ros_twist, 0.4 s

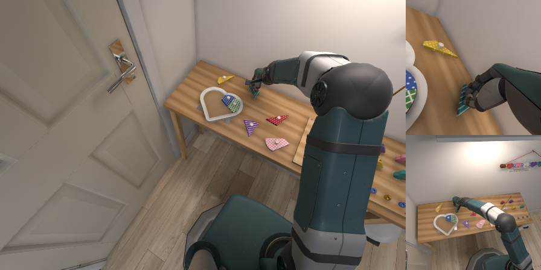R 606 366 35, 0 0 -100, 84 54 0, 7, tips 15 35 125, 24 55 126, 7 58 126. Camera -8 211 689, 37 28 -89, 59 -80 0

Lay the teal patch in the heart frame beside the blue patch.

twist: {linear: {x: -0.088, y: 0.089, z: 0.099}, angular: {x: 0.05, y: 0.07, z: 0.03}}
gripper: {position: 0.000}
thumb: {thumb_x: 0.000, thumb_y: 0.000, thumb_z: 0.000}
index: {index_x: 0.000, index_y: 0.000, index_z: 0.000}
middle: {middle_x: 0.000, middle_y: 0.000, middle_z: 0.000}
